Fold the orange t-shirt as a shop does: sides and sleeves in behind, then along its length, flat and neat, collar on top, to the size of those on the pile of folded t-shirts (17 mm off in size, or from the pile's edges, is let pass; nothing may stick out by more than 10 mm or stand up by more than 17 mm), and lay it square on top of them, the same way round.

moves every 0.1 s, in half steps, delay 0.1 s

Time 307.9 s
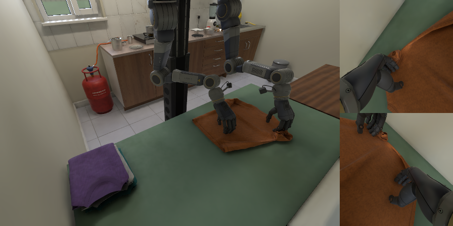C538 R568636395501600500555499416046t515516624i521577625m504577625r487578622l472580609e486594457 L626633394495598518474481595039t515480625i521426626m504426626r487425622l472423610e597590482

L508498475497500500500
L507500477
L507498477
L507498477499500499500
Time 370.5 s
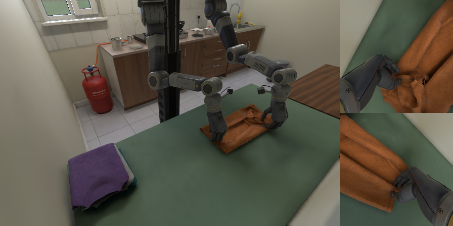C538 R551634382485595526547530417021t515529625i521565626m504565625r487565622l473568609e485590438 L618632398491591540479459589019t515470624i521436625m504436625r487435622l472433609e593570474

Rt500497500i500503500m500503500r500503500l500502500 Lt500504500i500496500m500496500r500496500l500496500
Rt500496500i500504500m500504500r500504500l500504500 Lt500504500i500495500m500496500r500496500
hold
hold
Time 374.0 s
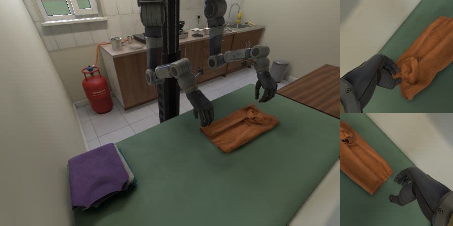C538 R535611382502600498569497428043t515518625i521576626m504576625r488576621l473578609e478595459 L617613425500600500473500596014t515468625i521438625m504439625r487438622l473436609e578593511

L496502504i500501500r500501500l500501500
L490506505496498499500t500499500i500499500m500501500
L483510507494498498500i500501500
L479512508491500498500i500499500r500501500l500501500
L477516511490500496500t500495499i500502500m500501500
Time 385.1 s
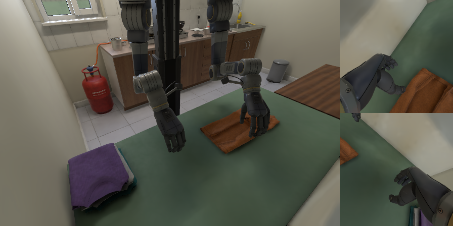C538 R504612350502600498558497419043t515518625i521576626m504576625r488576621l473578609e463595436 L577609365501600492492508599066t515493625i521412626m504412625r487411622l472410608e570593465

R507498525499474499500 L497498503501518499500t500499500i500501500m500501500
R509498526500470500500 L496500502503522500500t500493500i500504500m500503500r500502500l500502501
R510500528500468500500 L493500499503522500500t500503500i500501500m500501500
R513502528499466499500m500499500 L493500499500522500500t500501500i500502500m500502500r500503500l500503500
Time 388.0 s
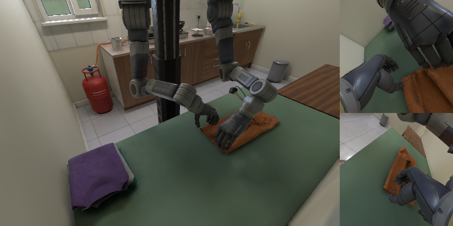C538 R539623389506600504586493550043t515518625i521576626m504575625r488576621l473578609e463593423 L556623360500600500587500550042t515482624i521424625m504424625r487423622l472422609e577584446

hold
hold
R500498500
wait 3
R499504501 L500504503
R499510501 L497510503
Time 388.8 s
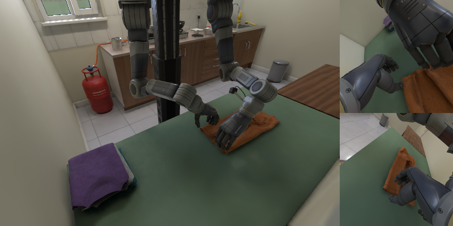C538 R539623388506600504587493550043t515518625i521576626m504575625r488576621l473578609e464593422 L556623360500600500587500550042t515482624i521424625m504424625r487423622l472422609e577584446

R499516501 L496516502
R500522503 L497522500
R500528503 L497528500
R497532503 L496532502
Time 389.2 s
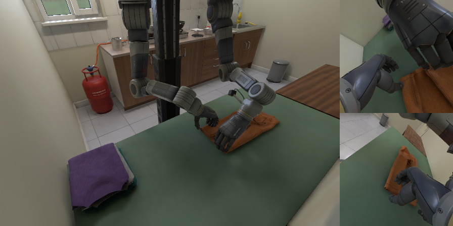C538 R539626388506600504587493550043t515518625i521576626m504575625r488576621l473578609e463593424 L556626360500600500587500550042t515482624i521424625m504424625r487423622l472422609e577584446

R497530503 L494530500
R499524501 L497524500
R500516503 L499516501
R500512503 L499510501
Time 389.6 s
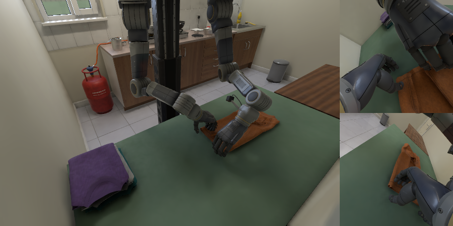C538 R539633388506600504587493550043t515518625i521576626m504575625r488576621l473578609e463594425 L555633360500600500587500550042t515482624i521424625m504424625r487423622l472422609e576585446

L499506501
hold
L499498501
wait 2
R499500501 L499502501
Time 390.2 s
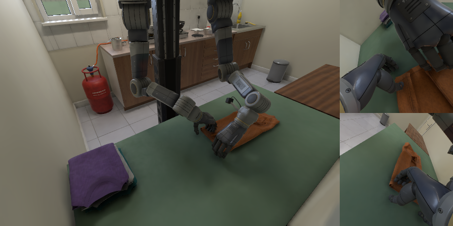C538 R539635389506600504587493550043t515518625i521576626m504575625r488576621l473578609e463594426 L555635360500600500587500550043t515482624i521424625m504424625r487423622l472422609e576585446

R499502501 L499504501
L500504503
L500504503t500499501
R501502501 L500506503
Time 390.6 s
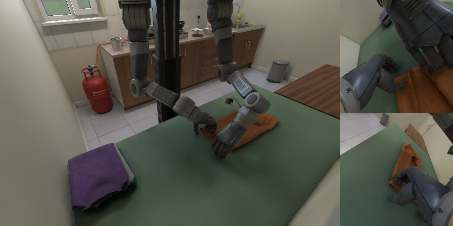C538 R539635389506600504587493550043t515518625i521576626m504575625r488576621l473578609e463594426 L555635360500600500587500550043t515482624i521424625m504424625r487423622l472422609e576585446

hold
hold
R499502501
hold
Ri500499500
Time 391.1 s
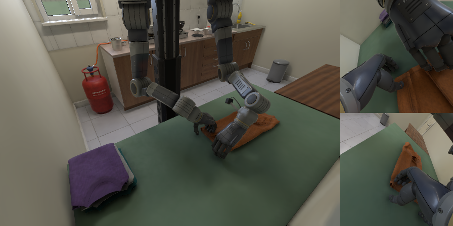C538 R539635389506600504587493550042t515518625i521576626m504575625r488576621l473578609e463594426 L555635360500600500587500550042t515482625i521424625m504424625r487423622l472422609e576585446

Lt500500499
hold
R500502500m500501500
hold
Rt499500500 L500504503500500500500
R500502503t499500499i500500499 L500504503501500499500
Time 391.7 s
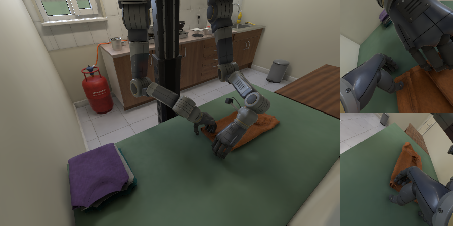C538 R539635389506600504587493550042t516518625i521575626m504576625r488576621l473578609e463594426 L555635360500600500587500550042t515482624i521424625m504424625r487423622l472422609e576585446

R502502504t499501500i500499500r500496500l500497500 Lt500498500i500503500m500503500r500503499l500503500
R503502503499498499500t500507499i500496500m500499500r500493500l500493500 L502504504501500499500t500495500m500501500r500506499l500506500
R504500504t501514498i500493499m500497499 L503504505t500498501i500503500m500503500r500504500l500503500
Rt501520496i500490498m500495499 L503504505t500497500i500503500m500503500r500503500l500502500
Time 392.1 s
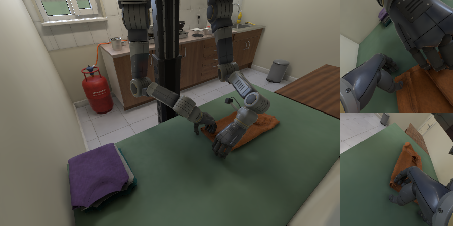C538 R539635389506600503586493550038t515521624i521573625m504575625r488571621l472573609e463594426 L555636360502600501587498550038t515480624i521427625m504426625r487427621l472426609e576585446

R503500503t501516496i500491498m500495499r500497500l500497500 L503504505t500496500i500503500m500502500r500504500l500504500
R503500503t501512497i500492499m500494500r500497500l500497500 Lt500498500i500503500m500503500r500503500l500503500
Rt499492503i500500501m500497501 L502504504i500501500m500501500r500505500l500504500
R502500504i500502502m500497501 L503504505t500491498i500505499m500503499l500504500
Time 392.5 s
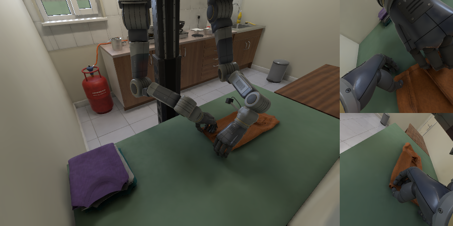C538 R540635389506600503586493550011t517540620i521563624m504568624r488567621l472569609e464594426 L556635360502600501587498550032t515477624i521430625m504429625r488431621l472429609e576585446

R502502504t499495502i500501501m500500501r500496500l500496500 Lt500497500i500505500m500505500r500504500l500504500
R502502504t501511497i500495499m500497499l500496500 L502504504t500497500
R503502503t501515496i500494498m500497499r500496500l500496500 L502504504t500498501i500503501m500504501r500504500l501503500
R503502503t499498502i500498501m500496501 L503504505t500497501i500504500m500505500
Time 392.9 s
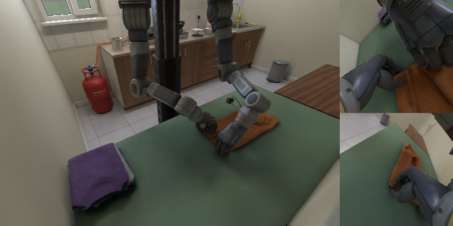C538 R541636390506600503586493550011t516537622i521562624m504565624r488563621l472566610e464594426 L556636361502600501587498550024t515474624i521435625m504434625r488436621l472434609e576585447

R503502503t499494503r500497500l500497500 Lt500497501i500505500m500505500r500504500l500504500
Ri500499501m500497501 L503504503t500496500i500504500m500505500
R502504504t500501501i500497501m500495500r500496500l500496500 L504506504t500495500i500505500m500505500r500504500l500505500
R503502503m500495500 Lt500494500
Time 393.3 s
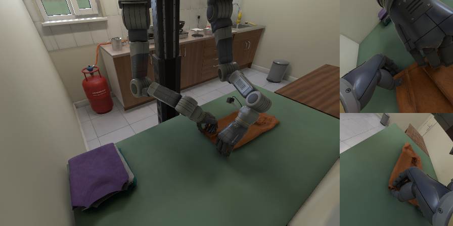C538 R541635390506600503586493550011t515534624i521559625m504562625r488560621l472562610e464594425 L557635361502600501587498550015t515470625i521440626m504440625r488440622l472438609e577585447

R503502503t500504500i500496500m500495500r500496500l500494500 L502506504t500495500i500506500m500505500r500505500l500506500
Rt500506500i500495500m500495500r500496500l500494500 L502506504t500494500i500506500m500505500r500505500l500505500
R500504503i500495500m500495500r500496500l500494500 L502506504t500493499i500507499m500505499r500505500l500506500
R500504503t501506500i500494500m500494500r500496500l501494500 Lt500492499i500507498m500506499r500505500l500506500
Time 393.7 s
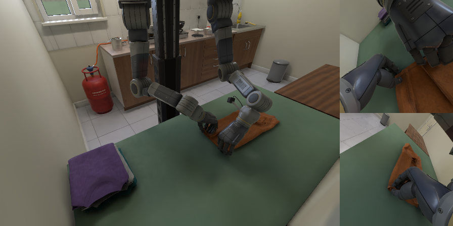C538 R542635390506600503586493550003t514538625i521554626m504557626r488555621l472555610e464594425 L558635362502600501587498550005t515467625i521447626m504446626r487446622l472445609e577585447

Rt501508499i500493498m500494499r500496500l501494500 L500506503t500498499i500506499m500505500r500505500l500506500
Rt501505499m500494499r500496500 Lm500505500r500505500
Rt502511496i500494498m500497498r500495500 Lt500493498i500502499m500501499
Rt503521492i499491496m500495497 Lt501483496i499505498m500502498
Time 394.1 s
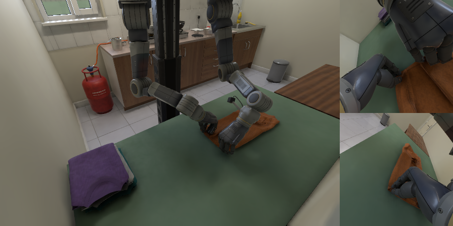C538 R542635391507600503586493551000t514537626i521549625m504553626r488550621l473549610e464594425 L558635362502600501587498550001t515466625i521451625m504450626r487452622l472451610e577585447

Rt504529488i498487494m501493496 L500504503t502475492i499509496m500504497
Lt502473490i498512495m500506497
Lt502474489m501507496
hold
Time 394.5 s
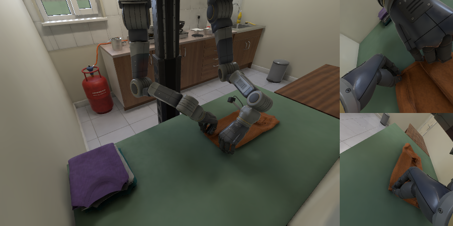C538 R542635391506600503586493550000t512539625i519547624m505552625r488547621l473549610e464594425 L558635362502600501587498550000t515463625i520449626m504449626r487453622l472451609e577585447

Rt506527489 Li501514494
Li501514494m500507497
hold
hold
hold
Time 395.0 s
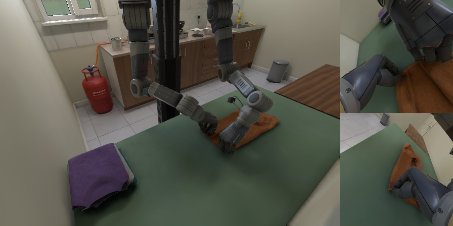C538 R542635391506600503586493550000t512540625i519548624m505552625r488547621l473549610e464594425 L558635362502600501587498550000t515463625i520449626m504449626r487453622l472451609e577585447

R496496499500502503500 L494498500499500501500
R493488496498502506500 L491490498
R488482492496500507500 L485482492499500504500
R481480491496500507500 L480478490
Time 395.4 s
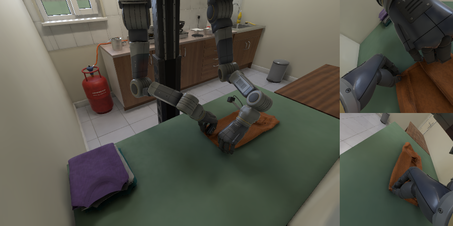C538 R541634390503600502587496550000t512540625i519548624m505552625r488547621l473549610e464594425 L557634361501600501587499550000t515463625i520449626m504449626r487453622l472451609e577585447

R474482487498500506500 L472482486
R466486484 L466486484
R460490478 L462488480
R457492476 L457490476
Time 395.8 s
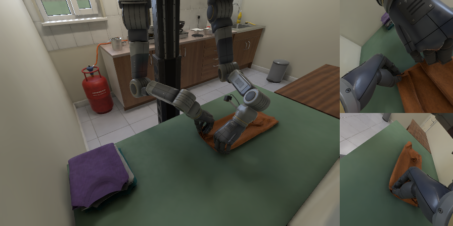C538 R535630386500600500587500550000t512540625i519548624m505552625r488547621l473549610e463594424 L551630358500600501587500550000t515463625i520449626m504449626r487453622l472451609e576584444

R454494473 L453494475
R452494473 L452494473
R455496476 L456496474
R460498478 L460496478497498500500
